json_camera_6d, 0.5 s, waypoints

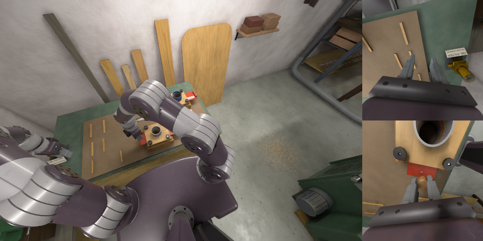R -255 96 722, 0 54 84, 69 61 -39, 25. L -605 177 626, 0 53 85, -100 1 0, 40. Base. Camera 1618, 0 -54 -84
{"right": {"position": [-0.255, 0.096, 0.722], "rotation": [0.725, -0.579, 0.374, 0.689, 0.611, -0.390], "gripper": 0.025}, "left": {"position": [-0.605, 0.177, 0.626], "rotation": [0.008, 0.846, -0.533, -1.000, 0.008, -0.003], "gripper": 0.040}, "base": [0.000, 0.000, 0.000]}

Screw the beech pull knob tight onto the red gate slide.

{"right": {"position": [-0.248, 0.091, 0.730], "rotation": [0.589, -0.683, 0.433, 0.808, 0.498, -0.314], "gripper": 0.000}, "left": {"position": [-0.604, 0.178, 0.626], "rotation": [0.000, 0.847, -0.532, -1.000, 0.000, 0.001], "gripper": 0.040}, "base": [0.000, 0.000, 0.000]}
